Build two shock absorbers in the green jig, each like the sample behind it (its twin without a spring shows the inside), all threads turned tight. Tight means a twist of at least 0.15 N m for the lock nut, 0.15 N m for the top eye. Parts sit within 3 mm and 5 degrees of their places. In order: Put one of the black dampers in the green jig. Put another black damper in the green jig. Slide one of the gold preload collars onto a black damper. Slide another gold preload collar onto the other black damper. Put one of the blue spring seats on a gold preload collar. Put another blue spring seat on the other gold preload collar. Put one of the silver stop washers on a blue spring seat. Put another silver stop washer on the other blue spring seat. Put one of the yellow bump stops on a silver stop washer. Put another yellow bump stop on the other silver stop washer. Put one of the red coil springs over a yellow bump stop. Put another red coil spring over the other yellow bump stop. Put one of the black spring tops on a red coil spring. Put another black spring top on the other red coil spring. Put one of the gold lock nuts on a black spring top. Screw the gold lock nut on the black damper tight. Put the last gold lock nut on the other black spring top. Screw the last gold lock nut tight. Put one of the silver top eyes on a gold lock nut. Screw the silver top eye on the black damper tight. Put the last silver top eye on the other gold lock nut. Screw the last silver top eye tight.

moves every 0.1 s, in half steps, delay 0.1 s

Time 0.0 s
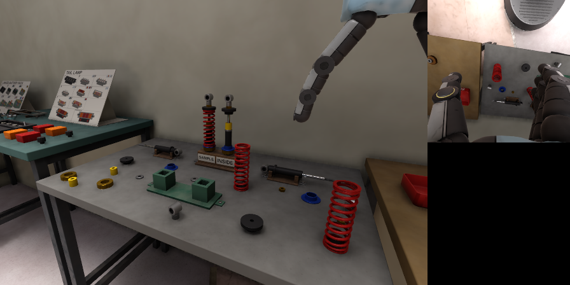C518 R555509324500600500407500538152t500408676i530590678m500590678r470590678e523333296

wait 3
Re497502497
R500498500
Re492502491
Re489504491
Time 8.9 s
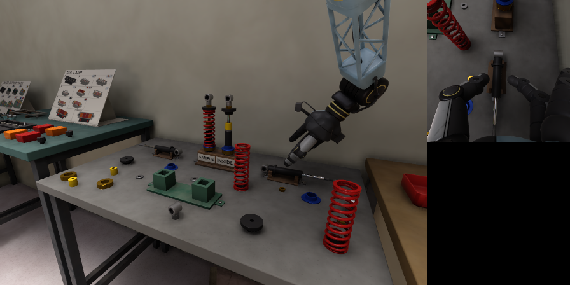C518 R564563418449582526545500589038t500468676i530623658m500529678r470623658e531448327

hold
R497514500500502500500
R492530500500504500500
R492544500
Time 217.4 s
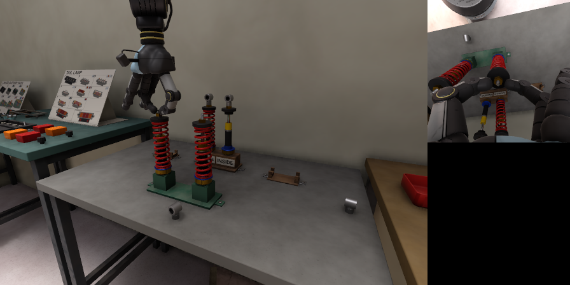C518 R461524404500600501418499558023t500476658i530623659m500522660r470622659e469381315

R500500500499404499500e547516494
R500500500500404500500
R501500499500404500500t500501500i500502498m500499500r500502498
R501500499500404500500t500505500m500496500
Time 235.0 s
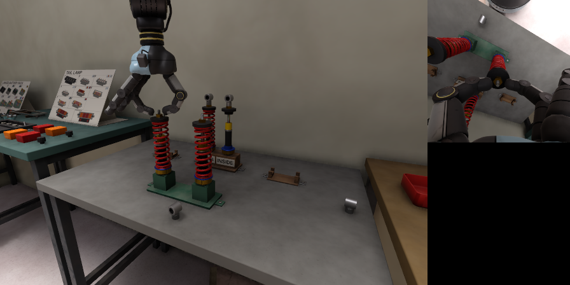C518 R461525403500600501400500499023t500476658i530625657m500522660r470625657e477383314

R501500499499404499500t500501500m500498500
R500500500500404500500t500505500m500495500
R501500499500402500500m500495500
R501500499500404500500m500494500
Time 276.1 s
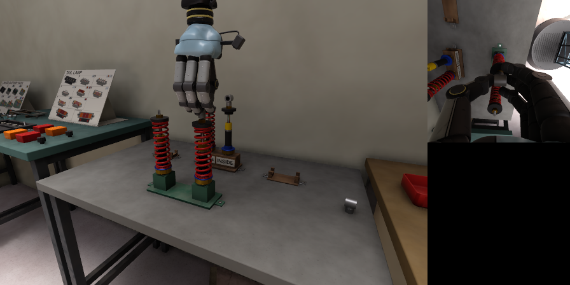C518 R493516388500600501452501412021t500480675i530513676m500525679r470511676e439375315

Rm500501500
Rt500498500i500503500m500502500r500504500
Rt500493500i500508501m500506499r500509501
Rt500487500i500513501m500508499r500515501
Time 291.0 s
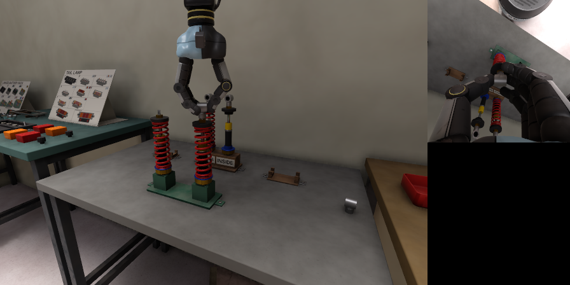C518 R494517387500600500401500513019t500481674i530514676m500524678r470514676e479376298

R499500499500594500500
R499500499500594500500
R499500499500592500500
R499500499501590499500
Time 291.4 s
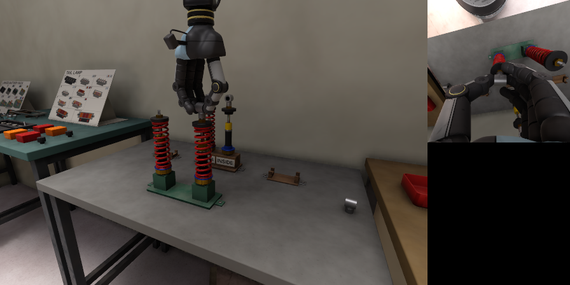C518 R493517387500600500433500574019t500481674i530514676m500524678r470514676e472374301

R499500499501590499500
R499500499500590500500
R497500500500590500500
R497500500500590500500
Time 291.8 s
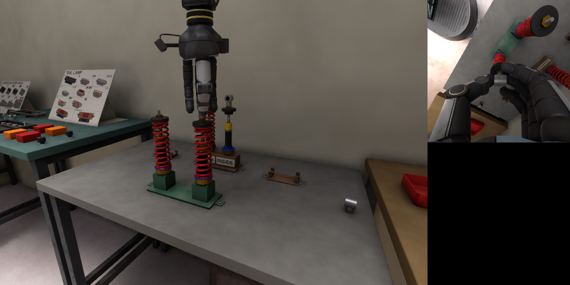C518 R493517387500600500495500600019t500481674i530513676m500524678r470514676e466373303

R497500500500590500500
R499500501500590500500
R499500501501590499500
R499500501501590499500
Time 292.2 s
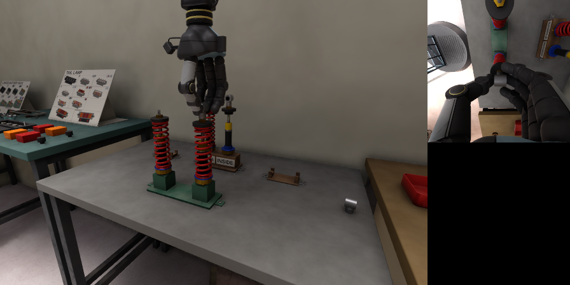C518 R493517387500600500559500581019t500481674i530513676m500524678r470514676e461373305

R499500501500590500500i500499500m500486496
R500500503500590500500e484502509
R501500501500590500500
R501500501501590499500
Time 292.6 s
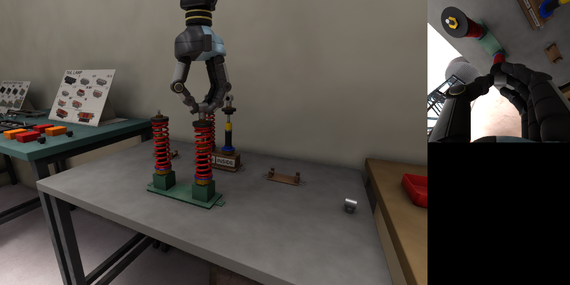C518 R492517388500600500596500526019t500481674i530513676m500524678r470514676e456373307

R501502501501590499500
R500502500500590500500
R501500501500590500500
R501500501500590500500
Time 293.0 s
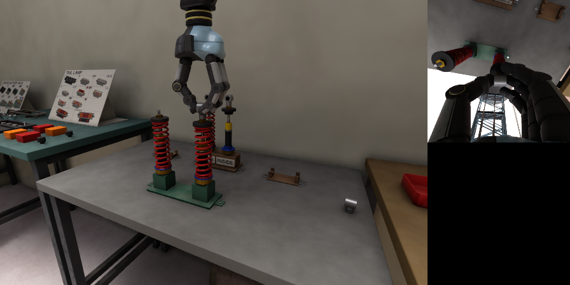C518 R492517388500600500592500460019t500481674i530513676m500523678r470514676e451373309

R501500501501590499500
R503500500501592499500
R503500500500594500500
R503502500500594500500
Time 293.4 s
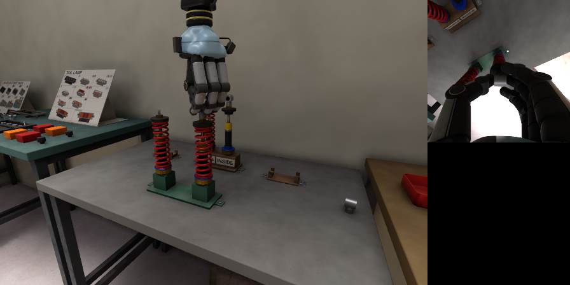C518 R493517388500600501546501411019t500481674i530513676m500523678r470514676e446374312

R503502500500594500500t500508498m500487496r500499500
R500500497500594500500t500503499m500494498
R500500494499594499500t500500499m500501500r500501500
R499502493499570499500t500499500i500501500e480504505
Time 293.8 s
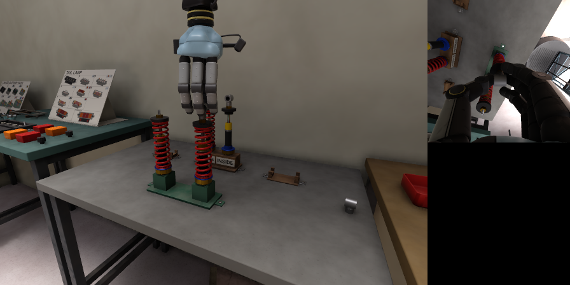C518 R493517388500600501477500403019t500481675i530513676m500523678r470513676e440376315

R499502496500532500500m500501500r500502500
Rt500499500i500502500m500501500r500502500
R500500500500500500500t500498500i500503500m500502500r500503500
Rt500494500i500508501m500505500r500508501
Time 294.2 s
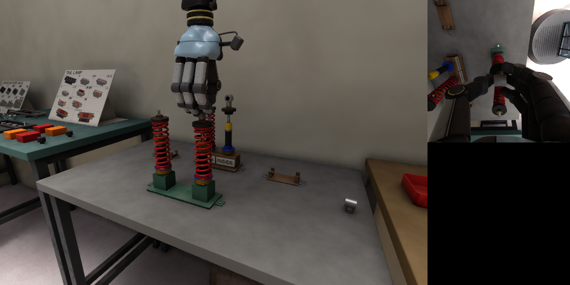C518 R493517387500600500447500415023t500479675i530514676m500526679r470515676e438376316

Rt500488501i500514502m500508500r500513502
Rt500485501i500514502m500506500r500512502
Rt500490501m500502499r500509501
Rt500497501i500506501r500505501
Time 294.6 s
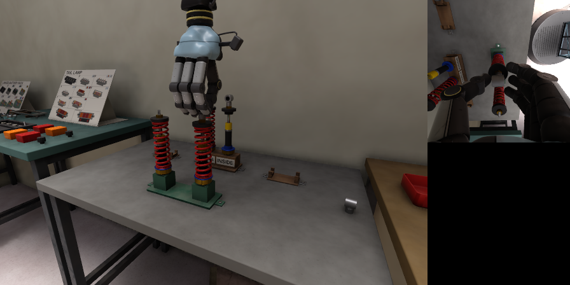C518 R493517387500600500447500415039t500469675i530526677m500532679r470526677e437376316

R501500499500476500500
R501500499500436500500
R503500500500412500500t500501500r500501500
R501498501500408500500
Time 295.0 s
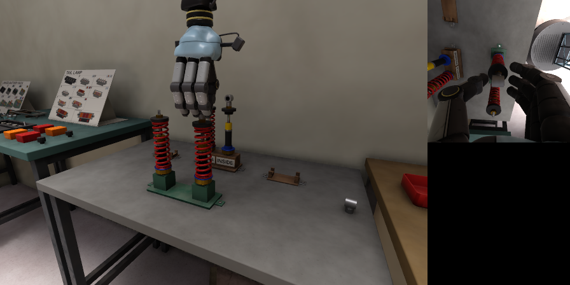C518 R493517387500600500467500406042t500466676i530531678m500532678r470531678e439376315

R500500500500410500500
R500500500499410501500
R500500500499410501500
R501500501500410500500
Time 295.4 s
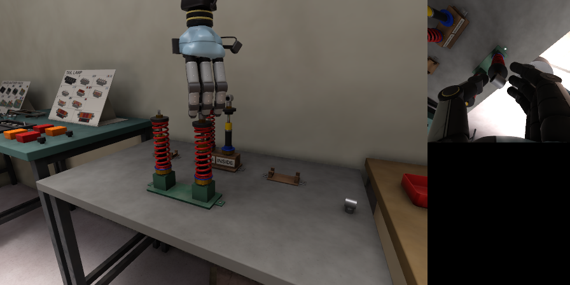C518 R493517387500600500534500406042t500466676i530531678m500532678r470531678e445374312

R500498500500410500500
R500498500500410500500
R500500500499410501500
R500500500499410501500
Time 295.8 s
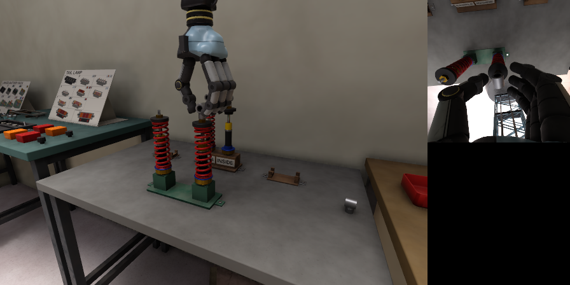C518 R493517388501600500586500449042t500466676i530531678m500532678r470531678e450374310

R501500501500410500500
R501500501500410500500
R500500500499410501500
R500500500499410501500
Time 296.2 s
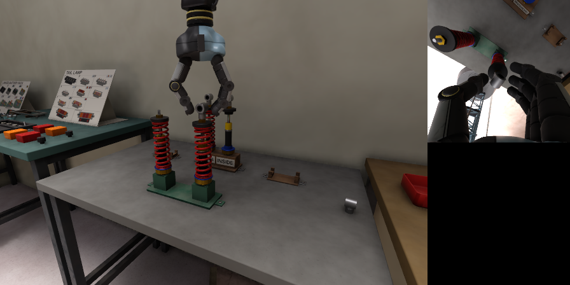C518 R493517388501600500599499514042t500466676i530531678m500532678r470531678e455373308

R500500500500410500500
R499500501500410500500
R499500501499410501500
R500500500499410501500
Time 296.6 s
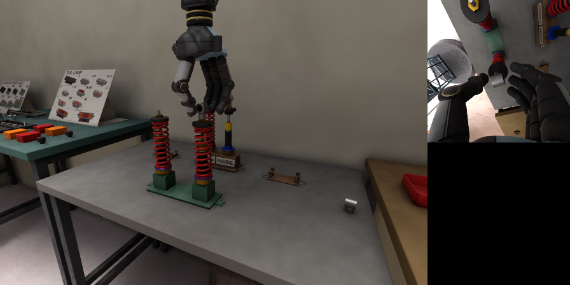C518 R493517388501600500568499573042t500466676i530531678m500532678r470531678e460373306

R500500500499410501500
R500500500500410500500
R500500500500410500500
R500500500499410501500
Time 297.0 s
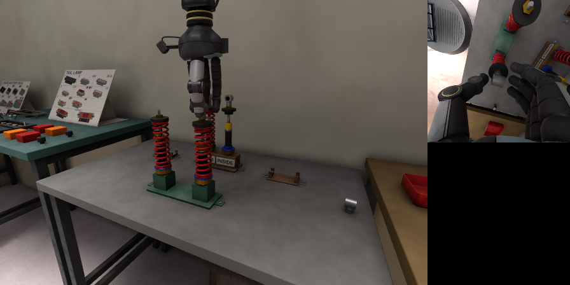C518 R493517388501600500506500600042t500466676i530531678m500532678r470531678e465374304

R500500500499410501500e533504488
R500500500500410500500
R500498497500410500500
R499498499500408500500
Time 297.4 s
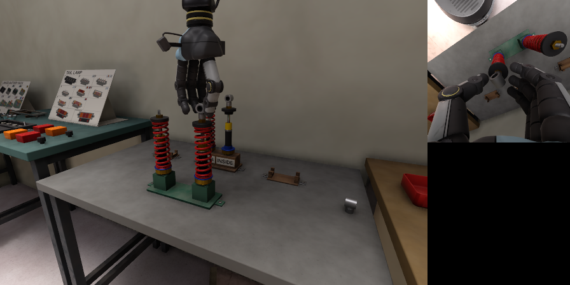C518 R493517388500600500442500582042t500466676i530531678m500532678r470531678e472375301

R500500500500406500500
R500502500499406501500
R499500499499406501500
R500500500500406500500
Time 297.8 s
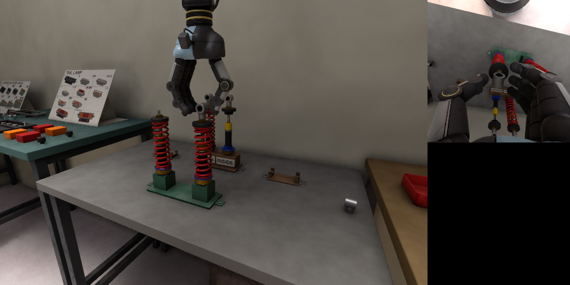C518 R493517388500600500403500525042t500466676i530531678m500532678r470531678e478376299

R501500499500406500500
R501500499500406500500
R500500500500406500500t500502500i500499500m500499500r500499500
R500500500500406500500t500505500i500495500m500496500r500495500
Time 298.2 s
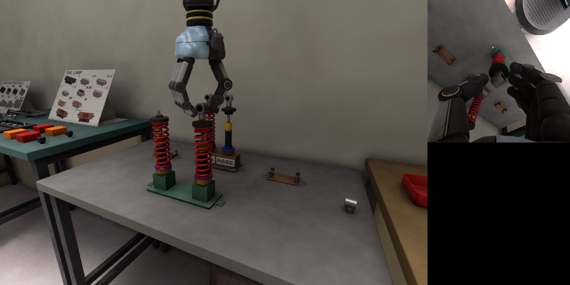C518 R493517388500600500410500455042t500466676i530531678m500532678r470531678e485378296

R500500500500408500500t500509500i500492500m500492500r500492500
R501500501500434500500t500511500i500489500m500490500r500489500
R501500501500470500500t500512500i500488500m500489500r500489500
R501500504500522500500t500503499i500499500m500499500r500499500
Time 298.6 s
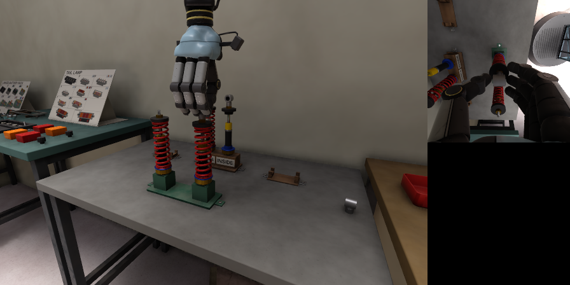C518 R493517388500600500454500411028t500473676i530524678m500525678r470524678e492380294

R503500503500570500500t500508497i500497499m500497499r500497499
R501500501500594500500t500516493i500494497m500490496r500494497
R501500499500598500500t500523489i500489495m500485494r500488495
R501500499500596500500t500520490m500484494r500491496
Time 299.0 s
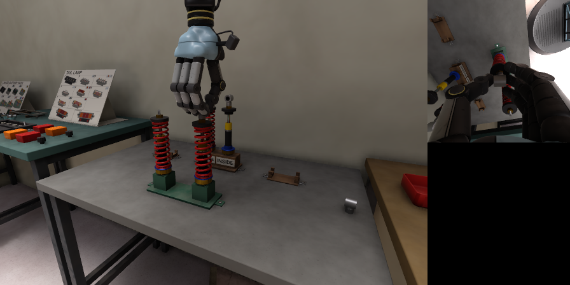C518 R493517388500600500423500436020t500480675i530518677m500524678r470518677e488379296

R500500497501596499500t500519492i500492498m500479494r500492498
R500498497501596499500t500516493m500477492
R500498497500594500500i500497500
R500500497500592500500t500516493i500498500m500474492r500498500
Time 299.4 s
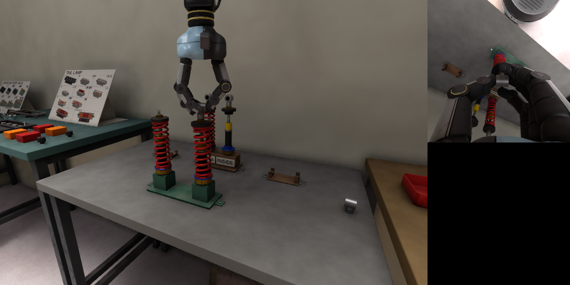C518 R494517388500600500400500503018t500486673i530507674m500527679r470508674e480376298

R499500499500592500500
R497500497501592499500
R499500499500592500500e477494508
R499500499500592500500t500514494m500475492
